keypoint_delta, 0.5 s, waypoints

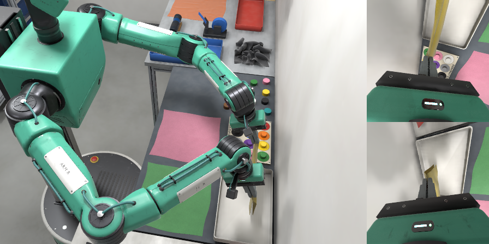R 207 932 532, 37 93 -7, -91 37 16, 2. L 244 929 738, 37 93 -6, -91 37 17, 2. Base. Camera 1092, 0 75 66, 100 0 0

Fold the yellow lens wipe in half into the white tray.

R510505450506496499515495497 L510504451515495495506497497 B500500500
